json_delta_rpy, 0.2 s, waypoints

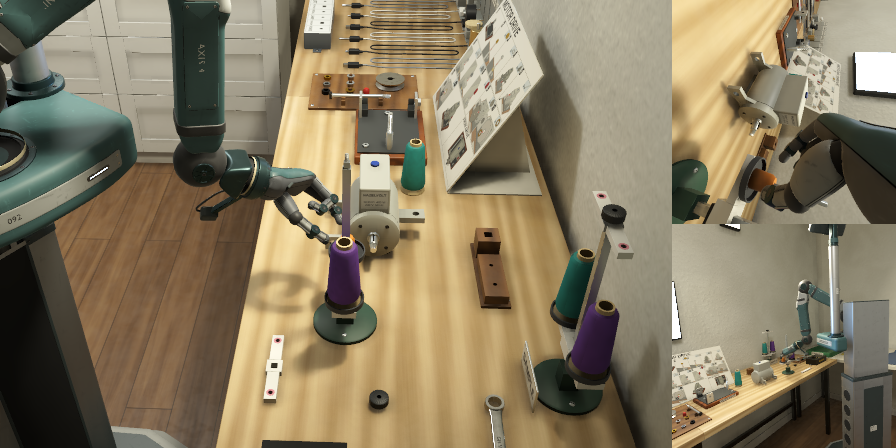R 365 355 144, 75 11 -65, -11 99 3, 21, tips 15 22 125, 15 73 125, 6 43 74. Base. Camera 914 -401 848, -46 65 -60, 81 58 0

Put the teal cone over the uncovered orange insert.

{"arm": {"position": {"x": -11.1, "y": 22.3, "z": 14.4}, "rotation": {"roll": -0.3, "pitch": 2.2, "yaw": 1.5}, "grip": 0.36, "thumb": {"thumb_x": 0.0, "thumb_y": -9.0, "thumb_z": 0.0}, "index": {"index_x": 0.0, "index_y": 9.0, "index_z": 0.0}, "middle": {"middle_x": 0.0, "middle_y": 0.0, "middle_z": 0.2}}, "base": {"forward": 0.2, "left": 0.0, "turn_left": 0.0}}
